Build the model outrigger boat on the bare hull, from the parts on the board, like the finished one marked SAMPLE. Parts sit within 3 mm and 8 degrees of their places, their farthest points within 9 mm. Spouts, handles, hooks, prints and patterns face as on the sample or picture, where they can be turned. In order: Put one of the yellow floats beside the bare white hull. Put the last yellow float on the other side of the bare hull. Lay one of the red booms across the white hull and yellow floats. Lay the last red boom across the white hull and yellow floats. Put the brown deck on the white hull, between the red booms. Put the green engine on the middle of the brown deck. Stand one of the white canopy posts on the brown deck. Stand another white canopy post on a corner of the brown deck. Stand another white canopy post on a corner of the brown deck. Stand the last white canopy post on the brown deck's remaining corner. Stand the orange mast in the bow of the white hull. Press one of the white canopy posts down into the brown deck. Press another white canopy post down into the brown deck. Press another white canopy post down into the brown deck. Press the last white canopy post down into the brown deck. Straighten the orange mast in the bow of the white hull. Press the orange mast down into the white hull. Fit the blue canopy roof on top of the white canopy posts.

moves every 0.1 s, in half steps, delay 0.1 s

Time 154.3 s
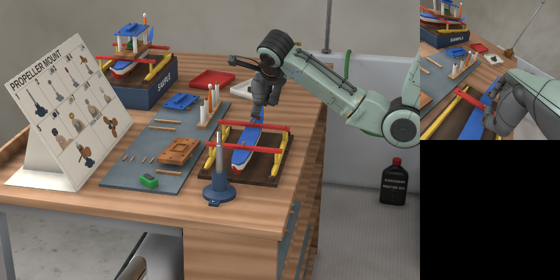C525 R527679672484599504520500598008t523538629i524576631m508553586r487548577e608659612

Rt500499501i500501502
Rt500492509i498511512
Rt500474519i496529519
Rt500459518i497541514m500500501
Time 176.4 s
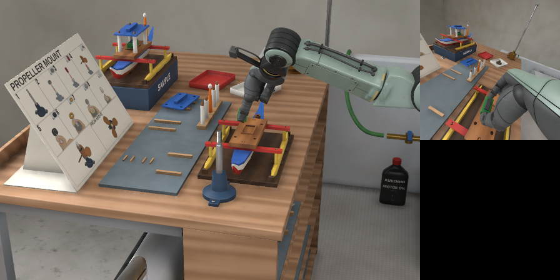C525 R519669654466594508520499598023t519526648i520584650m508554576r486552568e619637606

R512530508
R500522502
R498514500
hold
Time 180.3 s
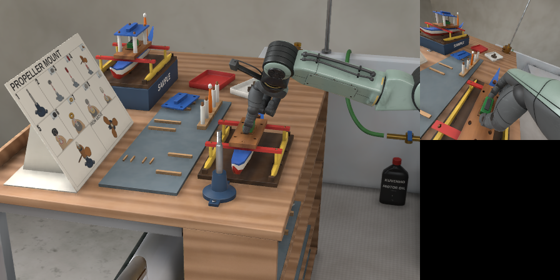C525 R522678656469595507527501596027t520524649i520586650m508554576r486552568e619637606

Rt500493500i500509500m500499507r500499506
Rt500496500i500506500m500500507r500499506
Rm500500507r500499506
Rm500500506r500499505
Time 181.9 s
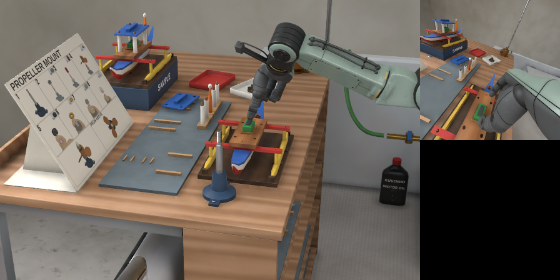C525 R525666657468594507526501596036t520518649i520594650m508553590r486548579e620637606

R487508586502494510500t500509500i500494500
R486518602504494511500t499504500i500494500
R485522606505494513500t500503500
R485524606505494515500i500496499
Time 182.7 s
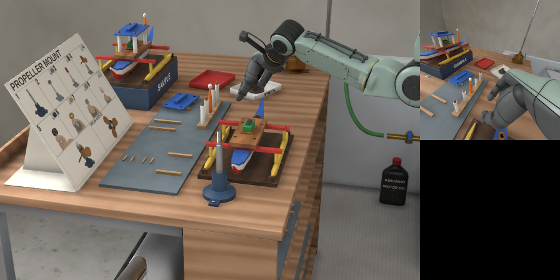C525 R518673699451587506516502599017t520530648i520581650m508553589r487548579e615636615

R485524606505494515500t500498500
R485524606505496513500t500498500
R485524606505496513500
R484526603505494513500
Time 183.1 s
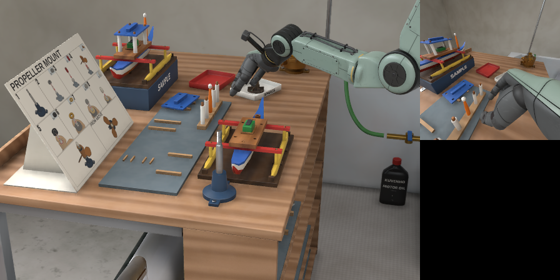C525 R514678723442581506511501599020t519528649i520583650m508553589r487549580e609632626

R487526592502494512500
R485522564501498508500
R486520535503500504500
R488516514502500502500
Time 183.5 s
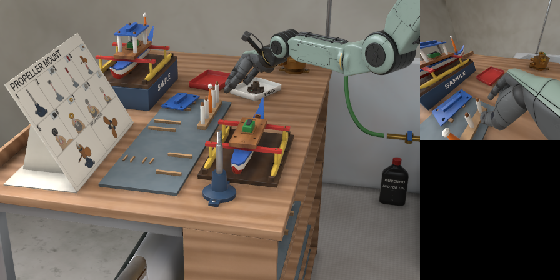C525 R510684740436577504507501600020t520528649i520583650m508553589r486549580e602626640

R492508503
hold
hold
hold
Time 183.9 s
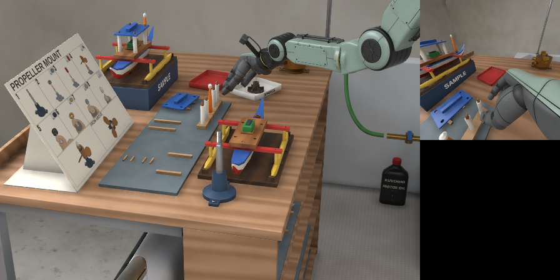C525 R509685741436577505507500600020t520528649i520583650m508553589r486549580e600624643

hold
hold
R490512500t500504500i501496500
R482522501t500505500i501494500
R478524502t500505500
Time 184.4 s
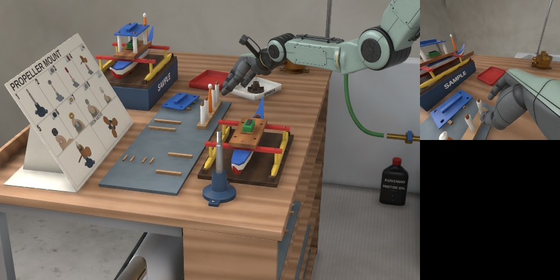C525 R509685741436577505507500600020t520529649i520583650m508553589r486549580e599624643

R478526500t500501500i500498500
R482520501t500504499i500495499m500500499r500500499
R490514500t499500500i500499500m499500500r500499500
R494508499t499500500i500499500m500500501r500500501
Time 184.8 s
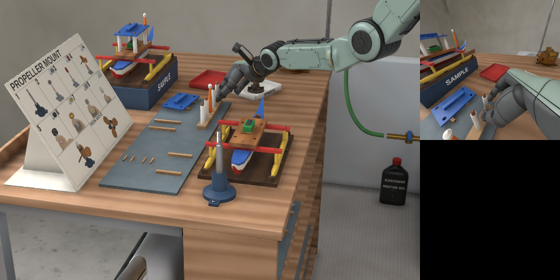C525 R504692742436577505507500600012t520534648i521577650m508553589r486549579e594620647

Rt500503499i500496499m500500499r500500499
R498500502t500501500i499501500m500500501r500501500
Rm500500501
Rt500499501m500500501r500500501
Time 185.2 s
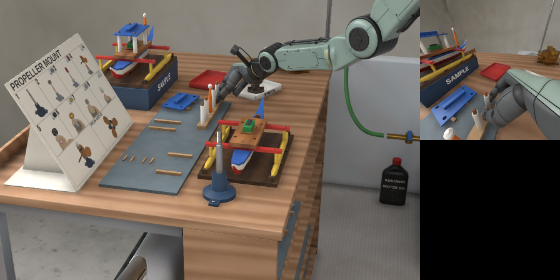C525 R503693742436577505507500600008t519536648i521574649m508553589r486549579e593619648

Ri500501500
Rt500501500i500499500
Rt500504500i500495500
Rt500505500
Ri501495500
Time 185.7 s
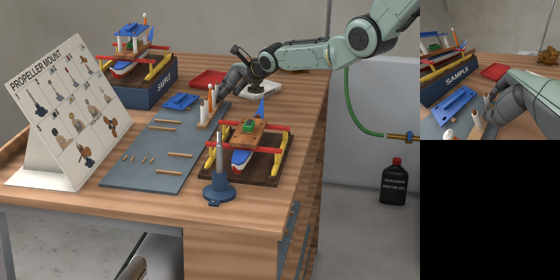C525 R503693742436577505507500600010t519536649i521576650m508553590r487549580e592618648

Rt500504500i501495500
Rt500504500i501495500
Rt500504500i500495500
Rt500503499i500497499m500500499r500500499
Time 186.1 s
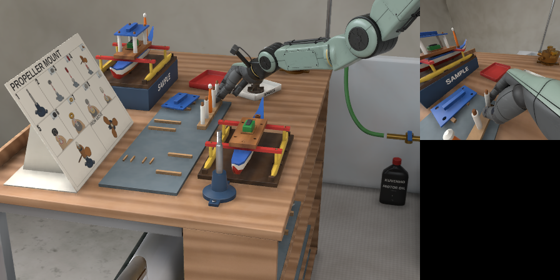C525 R503693742436577505507500600002t519540649i522570650m508553590r487549580e592618648

Rt501506498i501494498m500500497r500500497
Rt501510496i501491496m500499496r500500496
Rt501509497m500500496
R500498500t501511497i501491497m500500496r500500497
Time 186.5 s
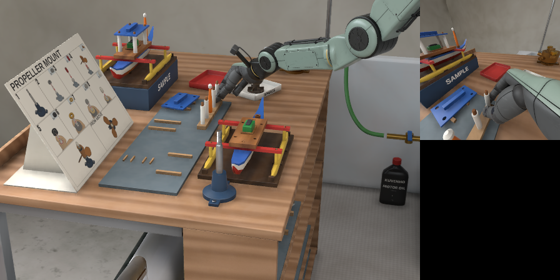C525 R503693742436577505507500600000t519541648i522568650m508552587r487549577e592619648

Rm500500496r500500497
Rm500500496r500500497
Rm500500496r500501497
Rt501510497m500500496r500501497
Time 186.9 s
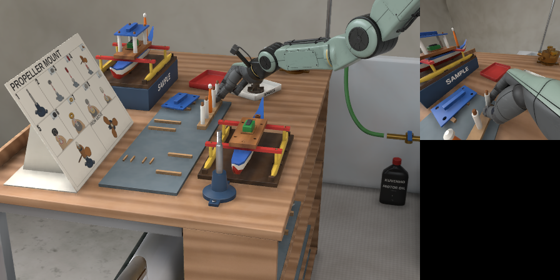C525 R503693742436577505507500600000t519542648i522568650m508552582r487549573e593619648

hold
Rm500500497r500501497
hold
Rm500501498r500501498
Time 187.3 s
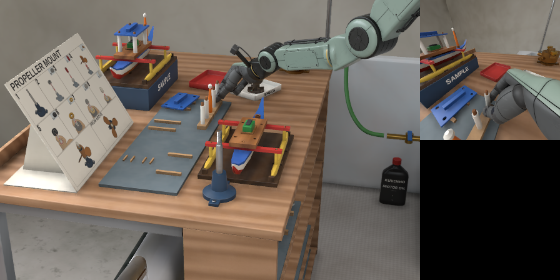C525 R503693742436577505507500600000t519542648i522568650m508553578r487550570e593619648

hold
R500496500t502511497i502489497m500501499r500501499
R500476500t502513496i502488496
R500454500
R500432498
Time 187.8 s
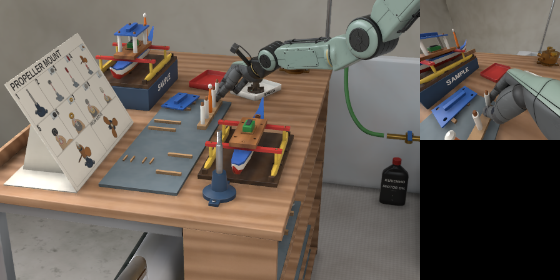C525 R503690742436577505507500600000t519542648i522568650m508554576r486551568e593619647

R501418496i502488496
R502414487500502500500
R505422473500506500500
R509444441498514500500
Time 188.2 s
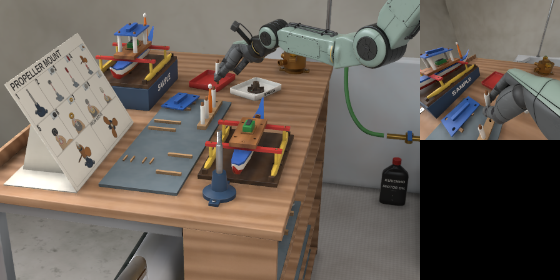C525 R503673741436577506508500600000t519542648i522568650m508554576r486552568e597623643

R517468414498522500500
R521492394500528500500
R522504390500530500500
R520510390498528500500
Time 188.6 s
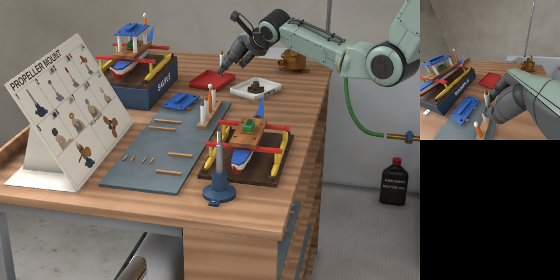C525 R507665724438577515524500597000t519542648i522568650m508554576r486552568e603630628

R520512390498528498500
R522514390498528498500
R522512390498528500500
R520512390498530500500
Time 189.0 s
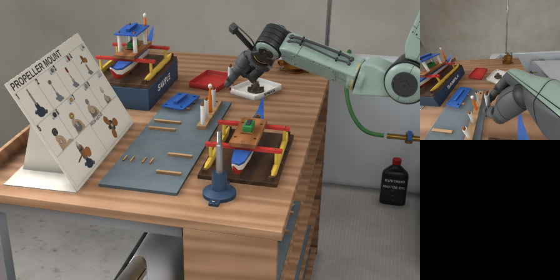C525 R511667703442577526542501591000t519542648i522568650m508554576r486552568e610634615

R521512392498530498500
R518514397498526498500
R515516406498524498500
R512520433498518498500
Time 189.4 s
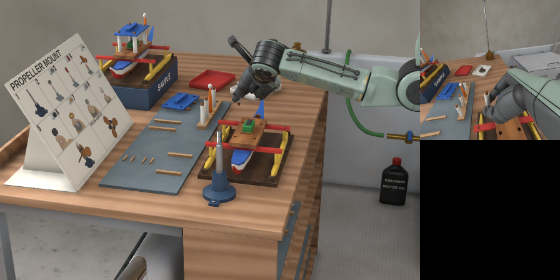C525 R517669677449577539563502578000t519542648i522568650m508554576r486552568e612636608

R507522462498510498500
R503520485
R500514498
R500506500
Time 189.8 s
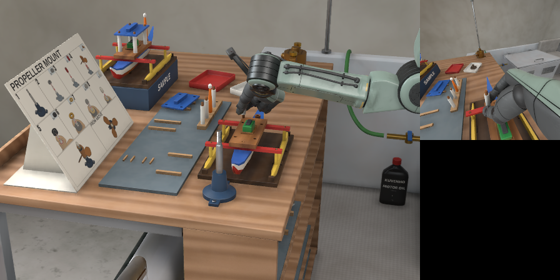C525 R519673668454577543570502571000t519542648i522568650m508554576r486552568e612635606

hold
hold
hold
hold
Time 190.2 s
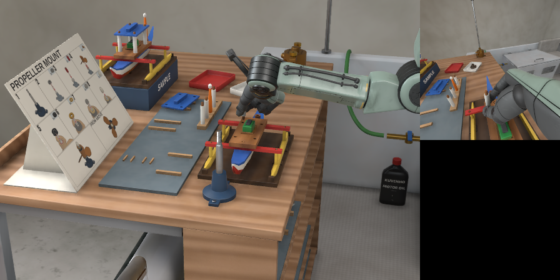C525 R519674667454578543570502572000t519542648i522568650m508554576r486552568e612635606

R498502500504500499500
R498506498508500497500
R498506498509500496500
R498504498509500496500
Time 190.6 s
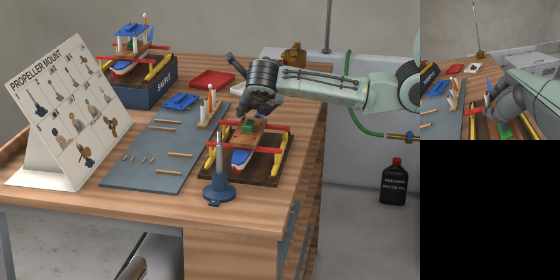C525 R519674668455577545570499572000t519542648i522568650m508554576r486552568e611635606

R500504500
R500504500
R500506502
R500506500
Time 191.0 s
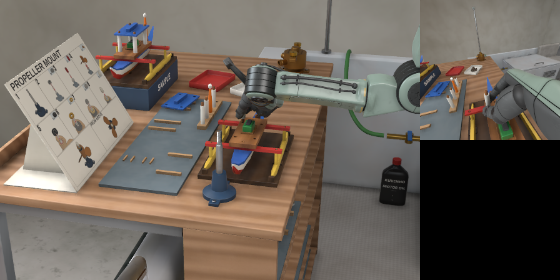C525 R519675667456576548570495571000t519542648i522568650m508554576r486552568e610635606

R500504500
R500504500
hold
R500502500
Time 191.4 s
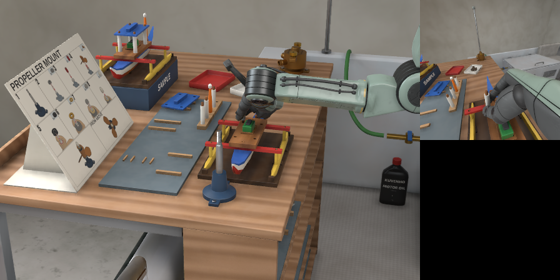C525 R519677668456576548570495571000t519542648i522568650m508554576r486552568e610635606

hold
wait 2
Rt502507498i501494498
Rt500499500i500499500
Ri500501500
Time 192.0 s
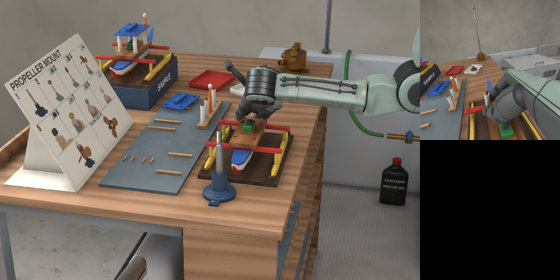C525 R519677668456576548570495571000t520542648i522568650m508554576r486552568e610635606

hold
Rt500499500i500501500
Ri500501500
Rt500495500i499505500m500500501r500500501
Rt500492500i498510499m500501504r500498505
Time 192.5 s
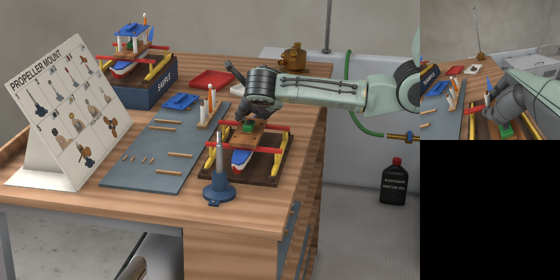C525 R519677668456576548570495571003t519540649i522570651m508554576r486552568e610635606

Rt500490500i498512499m500500506r500497508
Rt500492500i499510500m500499505r500497508
Rt500496500i499505500m500496506r500499506
Rm500498506r500500504
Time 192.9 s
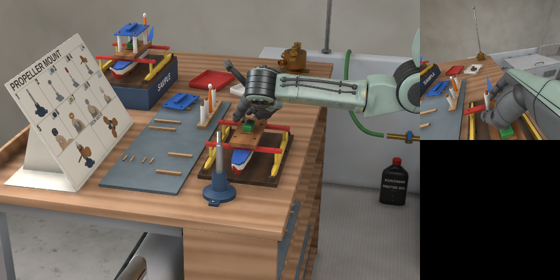C525 R519677668456576548570495571019t519530649i520582650m508554582r487548575e610635606

R502488500m500500506
R505470495
R507448493r500500501
R508426490
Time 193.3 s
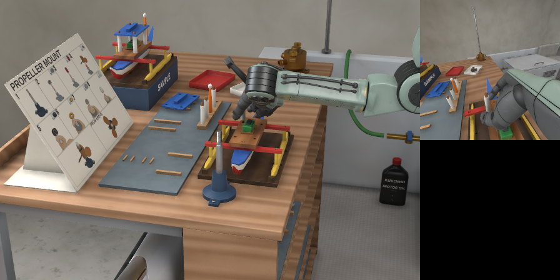C525 R519674667456576548570495571020t519528649i520584650m508552588r487548579e611635606

R509418502500496500500
R505420526500488500500
R500450553500482500500
R492498579498476500500
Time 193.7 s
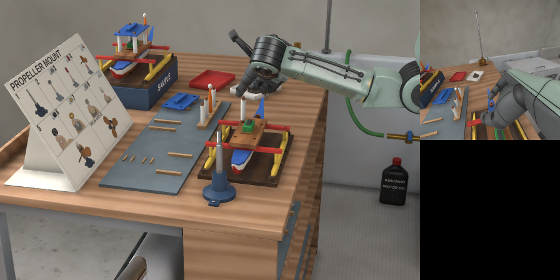C525 R521657668454576546567495575020t519528649i520584650m508552589r487548580e612636606

R485530592498472500500
R483540595500472502500
R485542594500474502500
R485542594498474502500
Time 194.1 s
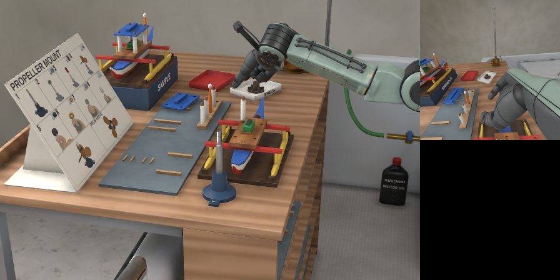C525 R517660687446577535550497586020t519528649i520584650m508552589r487548580e615636610

R485542594498472502500
R485542594498472500500
R483542595498472500500
R483542595500472502500
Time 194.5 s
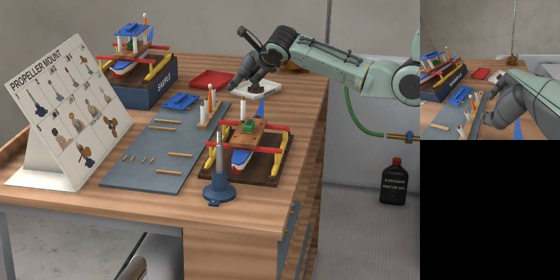C525 R514669707440577521531499595020t519528649i520584650m508552589r487548580e613635616

R484542590500474502500
R485540582498478502500
R485534562498484502500
R486528535500492500500
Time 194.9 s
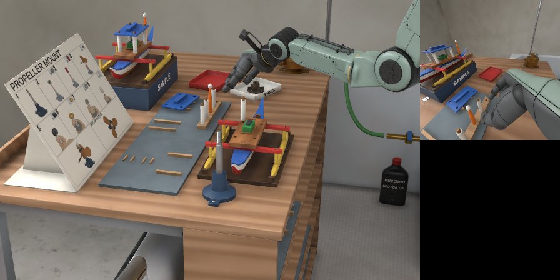C525 R509678726436577507511500599020t519528649i520584650m508552589r487548580e606631630

R488520514
R492512503500500500500
R496506499
R498502500
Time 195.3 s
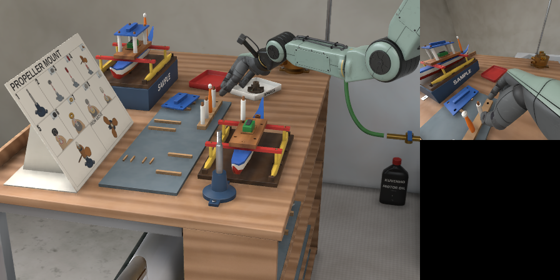C525 R507682731436577505507500600020t519528649i520584650m508552589r487548580e603628635

hold
hold
hold
hold
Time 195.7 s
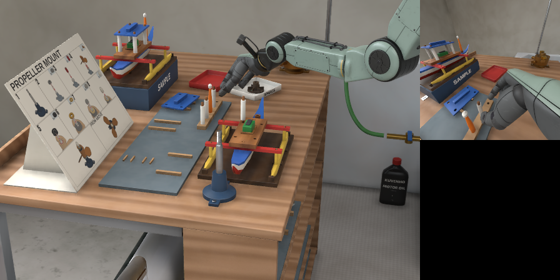C525 R507682731436577505508500600020t519528649i520584650m508552589r487548580e602628635

R492510499t500503500i500498500
R484520501t500505500i500496500
R480524502t500504500
R478524500i500498500
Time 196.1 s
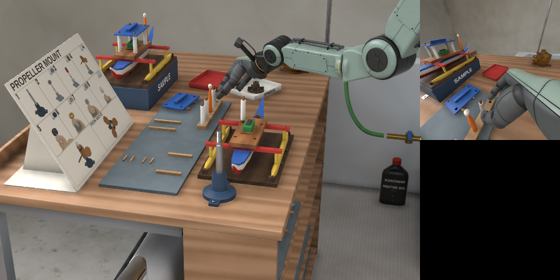C525 R504685731436577505507500600016t519532649i520582650m508552589r487548580e601627636

R482520499t501505499i501494499m500500498r500500497
R490514500t500499500i500501500m500500501r501500500
R494506501t500502500i500497500m499500500r500500499
R496504501t500498501i500501501m499500502r500500502
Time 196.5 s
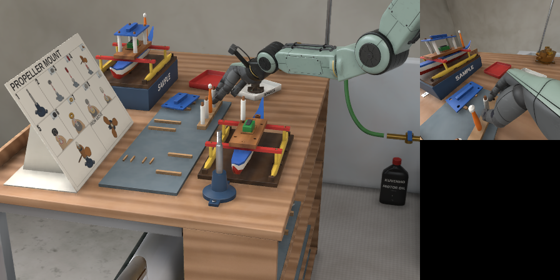C525 R501689731436576505508500600012t520534648i521579650m508552589r487548579e597625638

Rt500502500i500498500m500501500r499500500
R500500500t500499500i500501500m500500501r500500501
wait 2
Rt500502500i500499500
Rt500505500i500496500
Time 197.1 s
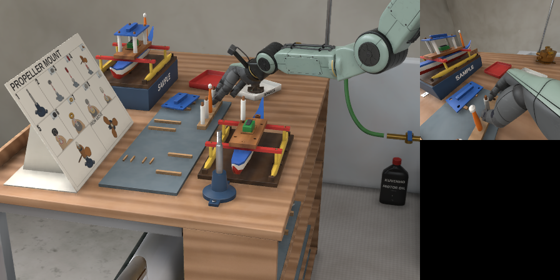C525 R501689731436577505508500600013t520534649i521579650m508552590r487548580e596625639

Ri500496500
Rt500504500i500495500
Rt500504500i501495500
Rt500504500i501495500
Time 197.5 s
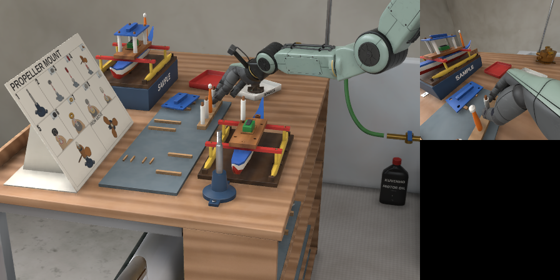C525 R501689731436577505508500600005t520539649i521574650m508552590r487548580e597625639

Rt500504500i501495500
Rt499504500i500495500
Rt500501499i500498499
Rt500505498i500495498m500500498r500500498
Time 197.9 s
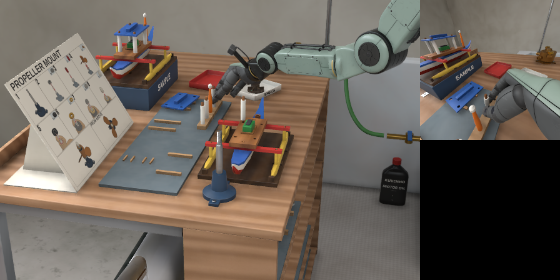C525 R501689731436576505508500600000t520542649i522570651m508552590r487548580e597625639

R500500500t501509497i501492497m500499496r500500496
hold
Rt501509498m500500496r500500496
Ri501492498m500500496r500500497
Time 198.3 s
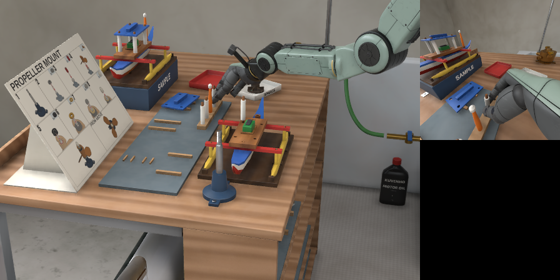C525 R501689731436577505508500600000t519543648i522569650m508551586r487548576e597625639

R500498500i501492497m500500496r500500497
Rm500500496r500501497
hold
Rm500500496r500501497
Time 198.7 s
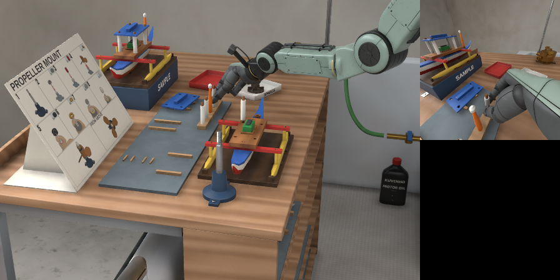C525 R501689731436577505508500600000t519543648i522569650m508552581r487549572e597625639

hold
Rm500501497r500501497
hold
hold
R500478500t502511497i502490497m500501499r500501499
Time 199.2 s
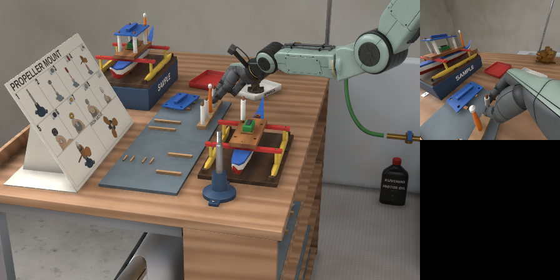C525 R501689731436577505508500600000t519543648i522569650m508553577r487550568e597625639

R500454500t502512496i502489496
R500432500m500501499
R500420500
R500414498
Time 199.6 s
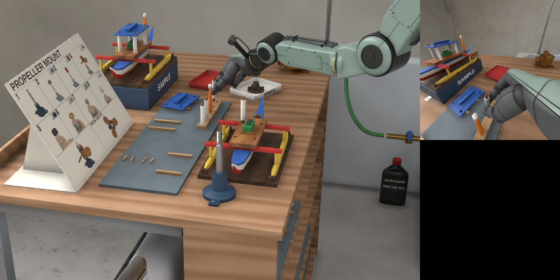C525 R501680731436576505508500600000t519543648i522569650m508554576r487551567e598626637

R501416496
R501418484500502500500
R504424465500504500500
R508444435498510500500
